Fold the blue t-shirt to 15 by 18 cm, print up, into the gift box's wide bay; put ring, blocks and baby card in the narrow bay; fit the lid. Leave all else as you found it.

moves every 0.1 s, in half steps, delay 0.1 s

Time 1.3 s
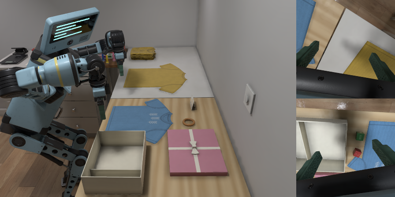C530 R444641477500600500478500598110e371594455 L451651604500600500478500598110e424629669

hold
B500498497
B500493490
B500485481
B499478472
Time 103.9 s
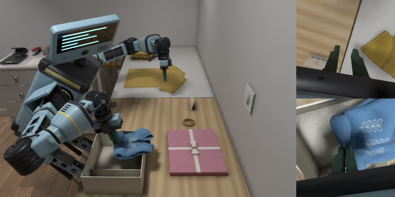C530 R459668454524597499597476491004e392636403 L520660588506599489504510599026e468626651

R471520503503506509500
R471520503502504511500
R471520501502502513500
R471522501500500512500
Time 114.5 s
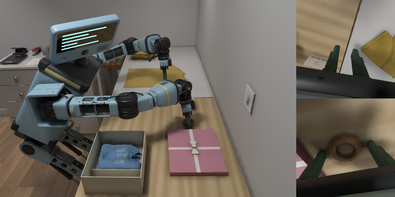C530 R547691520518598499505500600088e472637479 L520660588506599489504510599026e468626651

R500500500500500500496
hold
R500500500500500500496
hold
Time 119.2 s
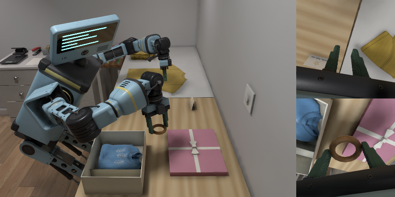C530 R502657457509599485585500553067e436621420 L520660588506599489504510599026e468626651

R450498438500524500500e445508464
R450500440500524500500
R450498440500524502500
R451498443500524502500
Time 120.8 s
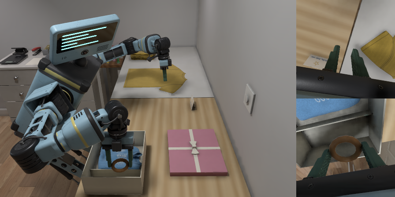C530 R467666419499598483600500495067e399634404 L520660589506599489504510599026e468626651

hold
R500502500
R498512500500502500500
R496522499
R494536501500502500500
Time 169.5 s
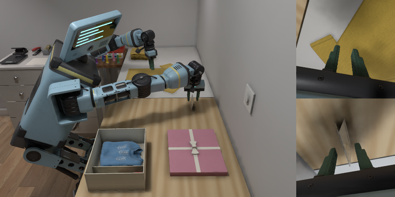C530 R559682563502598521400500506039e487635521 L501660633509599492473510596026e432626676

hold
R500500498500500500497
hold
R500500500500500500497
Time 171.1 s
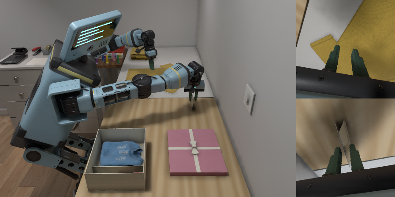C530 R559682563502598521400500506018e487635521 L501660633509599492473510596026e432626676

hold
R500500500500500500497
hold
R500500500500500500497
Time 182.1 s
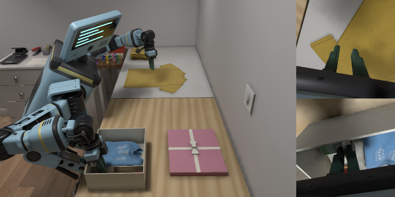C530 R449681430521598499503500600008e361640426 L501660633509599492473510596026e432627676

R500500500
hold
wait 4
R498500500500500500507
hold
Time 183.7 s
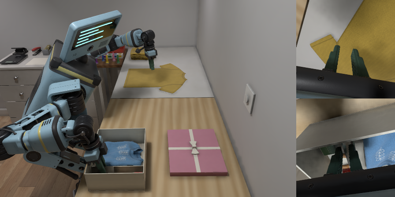C530 R448681430521598499503501600015e361640426 L501660633509599492473510596026e432627676

R500464500502500500500
R502458500
R502456500e514492492
R504454503
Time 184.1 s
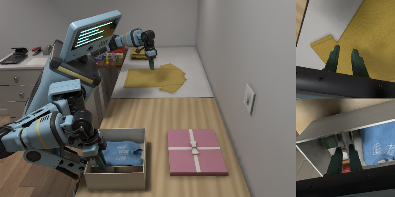C530 R449673430521598500502500600015e363637425 L501660633509599492473510596026e432626676

R506454503500498500500
R508456503500494502500
R506466503
R504478503500498500500
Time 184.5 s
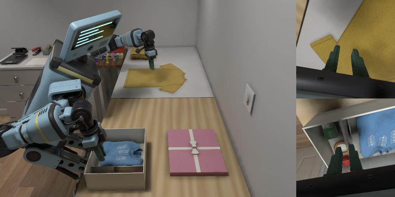C530 R450663430520598500500500600015e366634423 L501660633509599492473510596026e432626676

R504488501
hold
R500500500
hold
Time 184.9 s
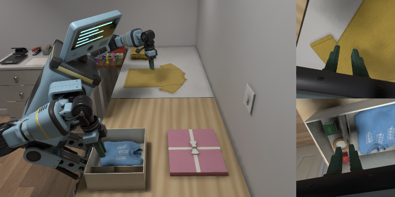C530 R450661431520598500500500600015e367633423 L501660633509599492473510596026e432627676

R500500500500498500530
R507494505500492502500
R516490513499484504500
R524486523499474506500e547494478
R532482528499468508500e559490474
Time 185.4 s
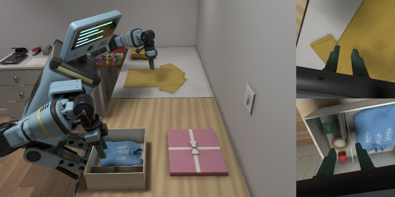C530 R452660432518598501491500600045e373632420 L501660633509599492473510596026e432627676

R537480529499466508500e563476477
R542484528499466508500
R546488527499466506500
R548494527499466506500
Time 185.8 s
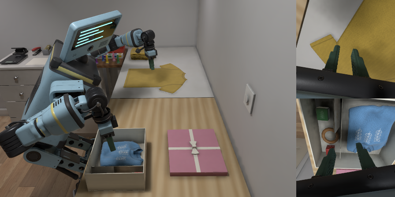C530 R461656439512599504466500594045e387628415 L501660633509599492473510596026e432627676

R552498528499466506500
R556500526497464504500
R560502527497464504500
R564502528497464504500
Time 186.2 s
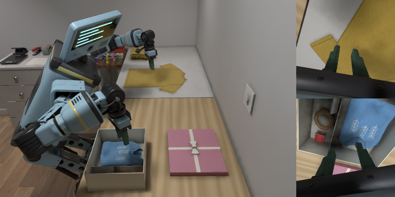C530 R472655445507600505442500582045e405628413 L501660633509599492473510596026e432627676

R568504528497462504500
R570504527495462503500
R574506527495462503500
R574506527496464501500
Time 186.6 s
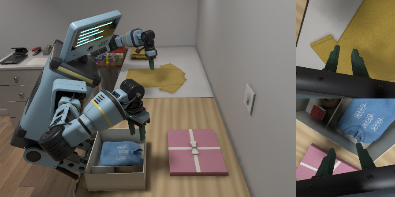C530 R487656451502600504422499562045e428633414 L501660633509599492473510596026e432627676

R561506521496472501500
R546504516498480502500
R540504513498484500500
R542502514496482499500
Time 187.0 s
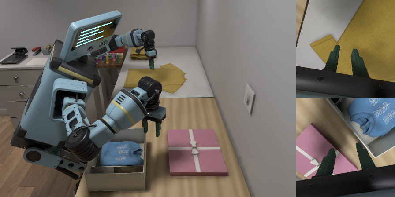C530 R500657455500600502411499545045e442638419 L501660633509599492473510596026e432627676

R554504516496478499500
R572506519498474500500
R580514520498474502500e563492536
R580516518498476500500
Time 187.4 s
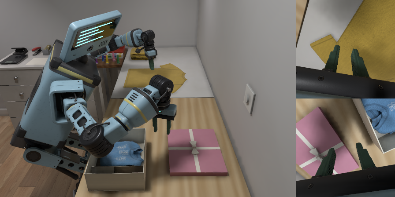C530 R513658459500600501404499529045e455637426 L501660633509599492473510596026e432627676

R580522516500476498500
R583536515500478500500
R583546511500482500500
R582552508500484498500
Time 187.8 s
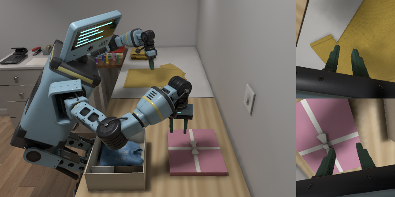C530 R530664462499600500401499512045e467638436 L501660633509599492473510596026e432627676

R566544506498486498500
R548532503498492498500
R526518501500496498500
hold
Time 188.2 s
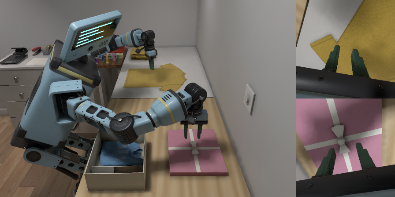C530 R543672464499600500400499504045e473640443 L501660633509599492473510596026e432627676

hold
hold
R502512500500500500497
R502526498500500500496
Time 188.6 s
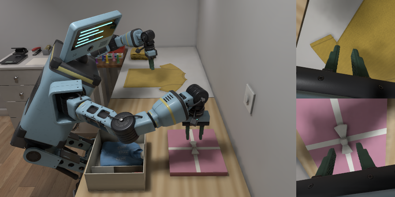C530 R544673464500600500400500504045e473640443 L501660633509599492473510596026e432627676

R502532498500500500497
R502528498500502498500
R502528500500502498497
R502526498
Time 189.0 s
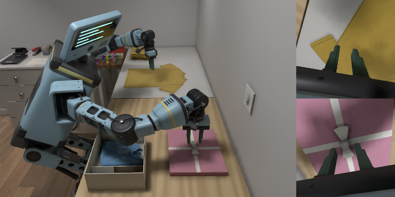C530 R544679463500600500400500504036e472643442 L501660633509599492473510596026e432627676

R502516498
hold
hold
R500500502
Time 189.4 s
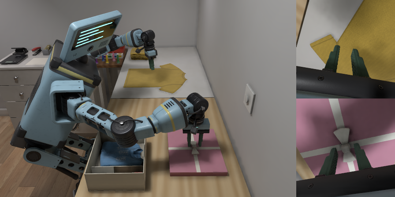C530 R545682463501600500400501505036e472644442 L501660633509599492473510596026e432627676

hold
R500502500
R500504500
R500506500
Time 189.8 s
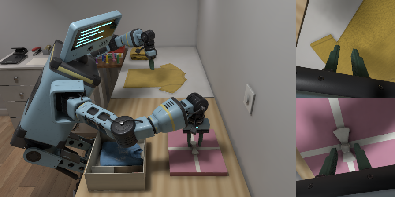C530 R545682463501600500400501504036e472644442 L501660633509599492473510596026e432627676

R500506500
R500506500500498500500e498494498
R500506500
R500506500
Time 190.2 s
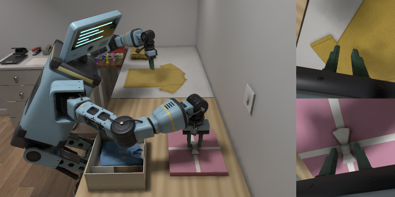C530 R545684463501600500400501504036e472643442 L501660633509599492473510596026e432626676

R500508500500500502500
R500506500
R500506500
hold
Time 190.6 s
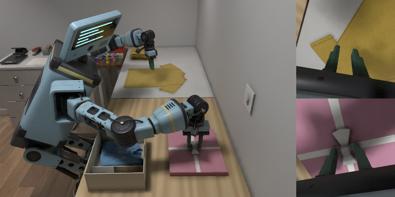C530 R545685463500600500400500504036e472644442 L501660633509599492473510596026e432627676

R500504500
hold
hold
hold
R500498500500500500464
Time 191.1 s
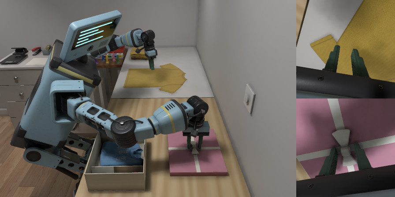C530 R545686463500600500400500504036e472644442 L501660633509599492473510596026e432627676

hold
R500500500
hold
hold
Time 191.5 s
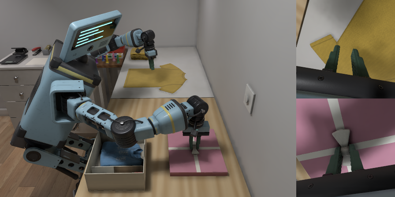C530 R545686463500600500400500504017e472644442 L501660633509599492473510596026e432627676

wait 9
R500486500
R500468500
R500448500
R496436499
R494428499
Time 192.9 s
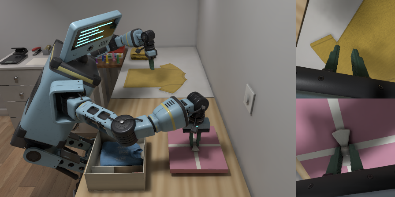C530 R544678463500600500400500504017e473641443 L501660633509599492473510596026e432627676

R492426497
R487428496
R481434495e495468495
R473454493e479470480
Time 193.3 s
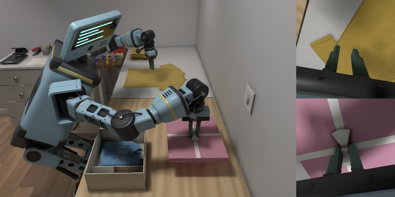C530 R542662463500600500400500503017e473635443 L501660633509599492473510596026e432627676

R467476492e471480470
R457490490e466490463
R447494491e460500460
R437494489e455506457
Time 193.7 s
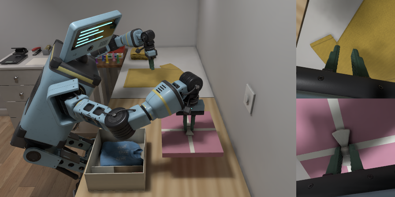C530 R534657461500600500400500504017e466632435 L501660633509599492473510596026e432626676

R431496486e449508456
R428496485
R426496485
R424498484500498500500
